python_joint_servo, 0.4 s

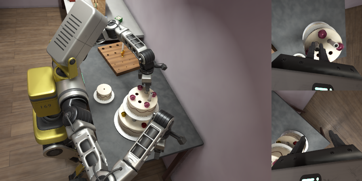R joints 132 84 -111 115 -84 104 -115, 358 -404 269, 12 -8 -99, -58 -82 -1, 80. L joints 112 4 -91 82 -78 85 -129, 441 -78 283, 18 -10 -98, -46 -89 1, 14. Torso joints 341. Base. Camera 24 -689 1062, 33 58 -74, 93 -35 14
right.servo_j([2.310, 1.463, -1.929, 2.001, -1.470, 1.820, -2.000])
right.gripper.move(0.080)
left.servo_j([1.947, 0.063, -1.593, 1.427, -1.357, 1.490, -2.247])
left.gripper.move(0.014)
torso.move(0.341)
base.move(0.000, 0.000, 0.000)

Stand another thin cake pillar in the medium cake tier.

left.gripper.move(0.029)
